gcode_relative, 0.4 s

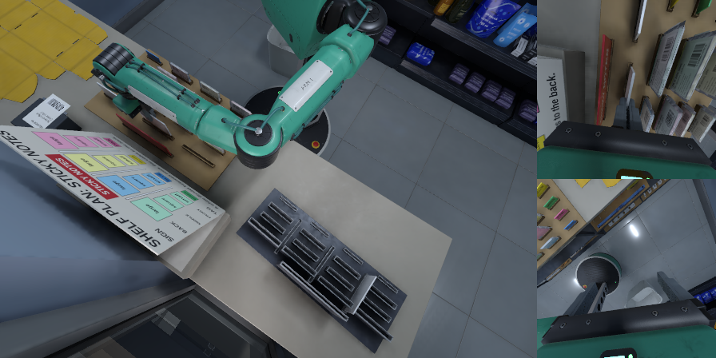R 378 -441 339, 0 1 -100, 0 -100 -1, 110. L 638 66 97, 0 0 -100, -90 -43 0, 3. Base. Camera 591 595 795, -23 -24 -94, -86 51 8

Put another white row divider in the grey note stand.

T2 G91 G1 X-31.0 Y62.6 Z19.8 A-0.2 B0.2 C7.3 S0.0
